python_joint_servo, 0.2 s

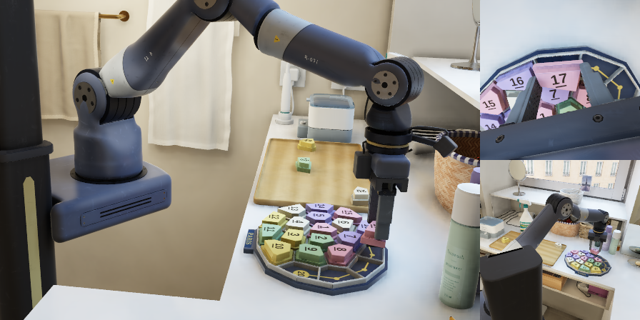R joints 83 58 46 0 75 -33, 138 -608 64, 0 0 -100, -76 -65 0, 50. Torso joints 480. Base. Camera -629 -1000 414, 71 64 -29, 68 -74 4
arm.servo_j([1.442, 1.016, 0.810, -0.003, 1.310, -0.581])
arm.gripper.move(0.050)
torso.move(0.480)
base.move(0.000, 0.000, 0.000)

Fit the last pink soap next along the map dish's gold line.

arm.servo_j([1.442, 1.015, 0.811, -0.003, 1.310, -0.581])
arm.gripper.move(0.046)
